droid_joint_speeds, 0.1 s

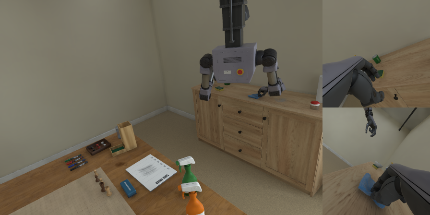R joints 23 8 67 75 -73 -82, 563 -132 872, 19 49 -85, 32 79 52, 0, tips 14 37 125, 21 49 125, 5 47 124, -12 43 56, -28 40 51. L joints 7 11 131 13 -89 10, 489 280 1086, 20 -10 -98, -98 1 -20, 35, tips 15 -22 124, 23 -72 125, 5 -72 125, -11 -40 66, -27 -38 59. Torso joints 552. Base. Camera -1592 -294 1737, 78 49 -39, 47 -87 -16

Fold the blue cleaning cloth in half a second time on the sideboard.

[0.00, 0.00, 0.00, 0.00, 0.00, 0.00, 1.00, -0.004, -0.031, 0.021, 0.009, 0.026, 0.008, 0.000, 0.029, 0.009, -0.002, -0.011, 0.010, 0.000, 0.000, 0.000, 0.00, 0.00, 0.00, 0.00, 0.00, 0.00, 0.63, 0.000, 0.000, 0.000, 0.000, 0.000, 0.000, 0.000, 0.000, 0.000, 0.000, 0.000, 0.000, 0.000, 0.000, 0.000, 0.000, 0.000, 0.000, 0.00]
